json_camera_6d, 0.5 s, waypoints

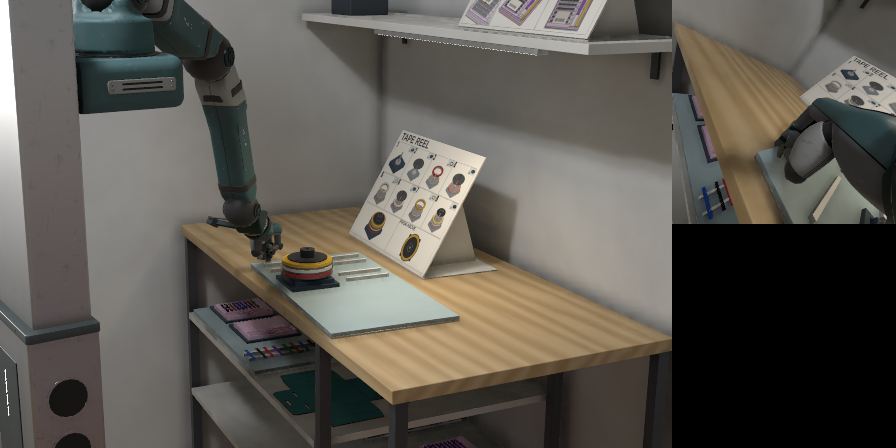R -159 85 2369, -1 84 54, 49 -47 74, 0, tips 21 44 80, 17 54 126, 6 44 74. Camera 675, 0 -97 -24
{"arm": {"position": [-0.159, 0.085, 2.369], "rotation": [-0.873, -0.272, 0.405, 0.488, -0.469, 0.736], "gripper": 0.000, "thumb": [0.021, 0.044, 0.080], "index": [0.017, 0.054, 0.126], "middle": [0.006, 0.044, 0.074]}}

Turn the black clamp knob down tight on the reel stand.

{"arm": {"position": [-0.135, 0.094, 2.336], "rotation": [-0.847, -0.284, 0.449, 0.531, -0.458, 0.713], "gripper": 0.000, "thumb": [0.021, 0.045, 0.081], "index": [0.018, 0.045, 0.123], "middle": [0.006, 0.044, 0.074]}}
